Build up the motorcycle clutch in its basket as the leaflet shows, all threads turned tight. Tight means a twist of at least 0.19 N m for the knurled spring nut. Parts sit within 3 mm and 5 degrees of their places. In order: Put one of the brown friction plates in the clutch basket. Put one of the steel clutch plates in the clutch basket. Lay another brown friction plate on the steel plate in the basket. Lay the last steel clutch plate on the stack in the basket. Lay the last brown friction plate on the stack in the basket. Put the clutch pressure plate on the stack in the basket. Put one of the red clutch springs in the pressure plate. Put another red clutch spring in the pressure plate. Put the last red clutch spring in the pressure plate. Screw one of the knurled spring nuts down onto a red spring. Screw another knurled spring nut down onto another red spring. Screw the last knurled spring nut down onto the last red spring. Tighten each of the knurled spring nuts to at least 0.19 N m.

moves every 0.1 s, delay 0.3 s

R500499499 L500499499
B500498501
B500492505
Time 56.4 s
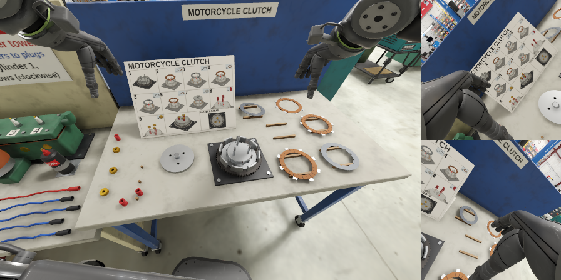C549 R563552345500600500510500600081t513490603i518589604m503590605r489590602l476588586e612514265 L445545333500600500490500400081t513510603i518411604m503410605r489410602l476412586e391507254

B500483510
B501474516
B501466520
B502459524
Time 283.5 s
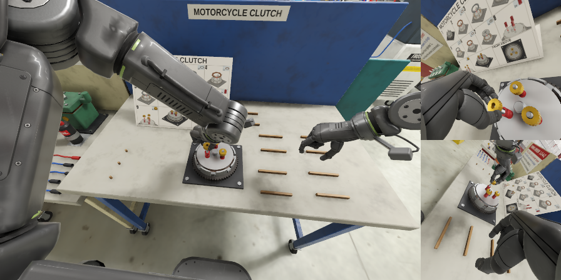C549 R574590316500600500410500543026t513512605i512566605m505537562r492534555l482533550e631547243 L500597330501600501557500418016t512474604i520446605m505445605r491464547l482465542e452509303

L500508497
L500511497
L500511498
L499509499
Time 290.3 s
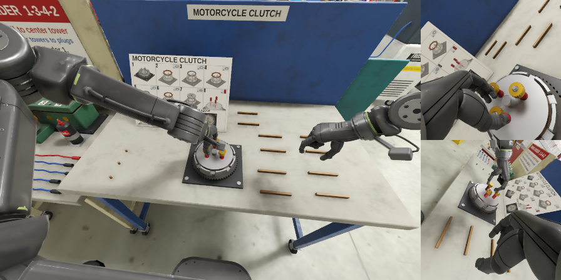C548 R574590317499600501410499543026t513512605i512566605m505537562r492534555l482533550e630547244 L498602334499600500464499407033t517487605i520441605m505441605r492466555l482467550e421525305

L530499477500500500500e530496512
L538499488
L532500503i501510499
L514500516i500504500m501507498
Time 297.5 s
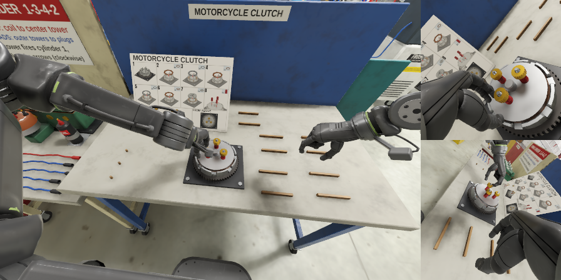C549 R575590316500600500410500543026t513512605i512566605m505537562r492534555l482533550e632547243 L497603327500600500465500406032t512481604i519432606m505440605r492466555l482467550e421526304

L489499512i500501500m500506499
hold
Lm500501499
Lm500499500
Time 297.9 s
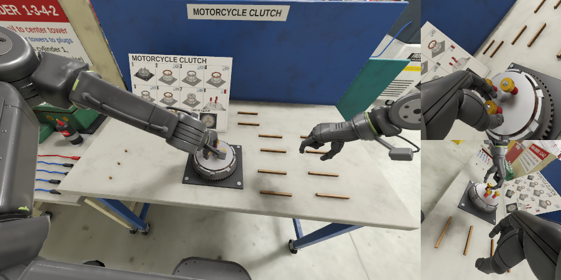C548 R574590316500600500410499543026t513512605i512566605m505537562r492534555l482533550e631547243 L500603329499600500465499407027t512481604i520441605m505440605r492466555l482467550e423526306

hold
hold
hold
L498500499t500496500i500506500m500505500
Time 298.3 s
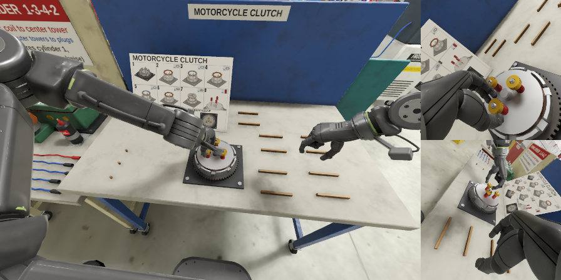C549 R575590316500600500410500543026t513512605i512566605m505537562r492534555l482533550e631547243 L500603330500600499464499407027t512481604i520440606m505441605r492466555l482467550e423526306

L498501500500501500500
L499501500500503500500t500496500i500506500m500505500
L499500499500507500500t500496500i500505500m500505500
L499500499500525500500t501494499i499504499m500502499
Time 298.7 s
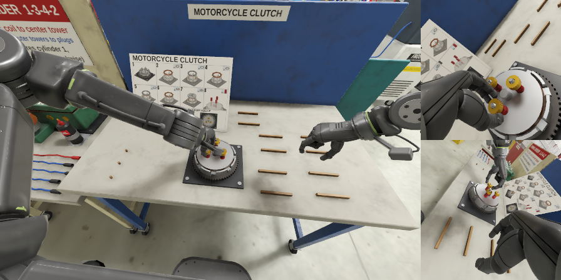C549 R575590316500600500410500543026t513512605i512566605m505537562r492534555l482533550e631547243 L500603330500600500464499407021t512478604i520444606m505444605r492466555l482467550e423526306

L498500498499544500500t502483495i498509497m500507497r500500498l501500498
L498500498499552500500t503473489i497514494m499511494e478501489
L498500499500550499500i498515494m499512494r500500497
L499500500500546498500t501476489i498517493m500513494l501500498e490508498
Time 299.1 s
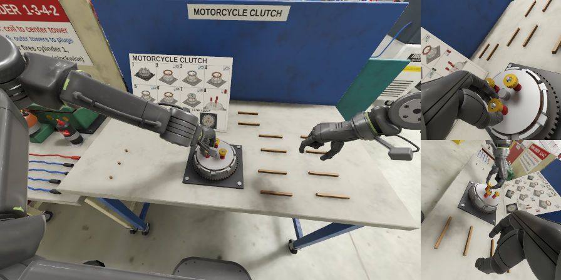C549 R575590316500600500410500543026t513512605i512566605m505537562r492534555l482533550e631547243 L500603330498600499440498420018t513476604i520446606m505446605r492466555l482468550e418527304

L500499500501545498500t499477490r500500498e486531503
L500499499500546499500i497517494r500500498l501500498
L499499499500541499500t498475489i497515494m500510495r500500498l500500498
L499499498500526498500
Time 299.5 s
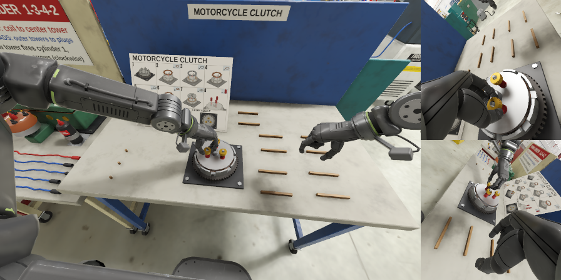C549 R575590316500600500410500543026t513512605i512566605m505537562r492534555l482533550e631547243 L500604330498600499405498468015t516474604i521446605m505448604r492466552l483467547e413530302

Lt497476490m500510496r500500498l500500498
hold
L499498498500501500500t495476490i498516494r500499498l500499498
hold
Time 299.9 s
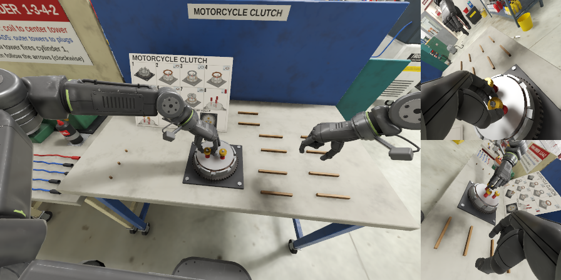C549 R575590316500600500410500543026t513512605i512566605m505537562r492534555l482533550e631547242 L500604330500600500400500504015t517474604i520445605m505448604r492466550l482467545e411540304

hold
Lt494477491i497515495r500499499l500499499
Lt496487496i498509498m500506498
Lt500499500i500501500m500501500r500501500l500500501
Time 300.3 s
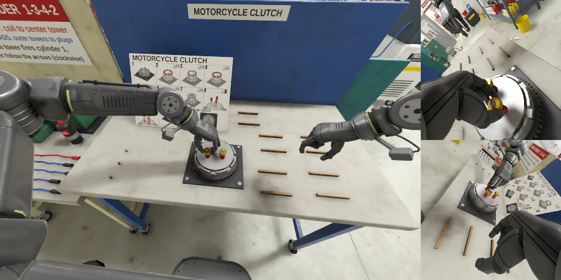C549 R575590316500600500410500543026t513512605i512566605m505537562r492534555l482533550e631547242 L500603330500600499400500505015t516474604i521446605m505447604r492465548l482466543e411541304

Lt501501500i501499500m500499500r500501501l500501501
Lt501501500i500499500m500498500
Lt500501499i500498499m500498499
Lt500502499i500498499m500498499
Lt499505500i500495500m500495500r500500502l500500501
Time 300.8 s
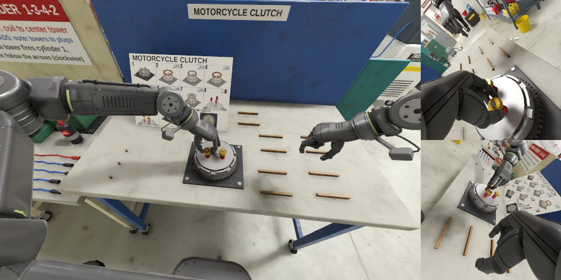C549 R575590316500600500410500543026t513512605i512566605m505537562r492534555l482533550e631547243 L500603330500600499400500505019t516476604i521444606m505445605r492466549l482467544e411541304

Lt498505500i499497500m501494500l501501502
Lt497504501m501496501r500499504l501500504
Lr500500503
L500500499500492500500r500500503l500500502
L499500499500475501500l500500501
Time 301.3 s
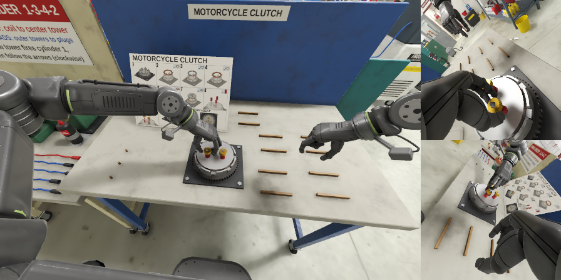C549 R575590316500600500410500543026t513512605i512566605m505537562r492534555l482533550e631547243 L500603330500600500400500505028t515481604i520440605m505440605r492466550l482467545e411541304

L499500499501461501500r500500502l500500502
L499499497501454500500e502477495
L500499497500453499500e498500499
L502494501500458498500
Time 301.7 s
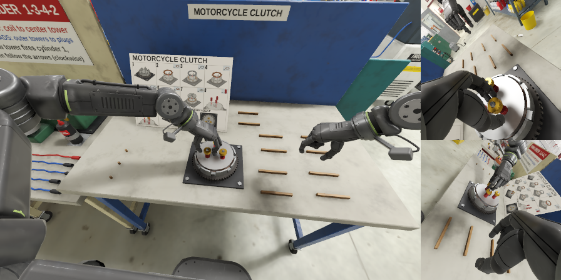C549 R575590316500600500410500543026t513512605i512566605m505537562r492534555l482533550e631547243 L500604330499600499401498486030t513482604i520440605m506439605r492466554l482467548e412534303

L505484508501473498500
L510479515
L518484524
L521497528
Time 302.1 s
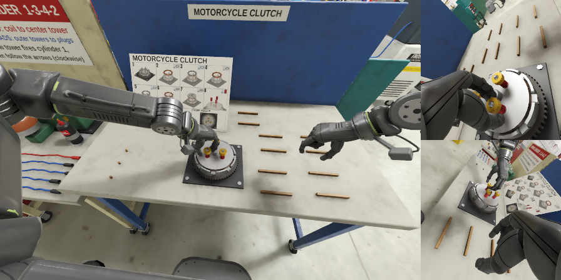C549 R575590316500600500410500543026t513512605i512566605m505537562r492534555l482533550e631547243 L500602330499600499422499437030t513482604i520440605m506439605r492466555l482467550e412534303

L515512521
L507519511
L501514503
L499506499
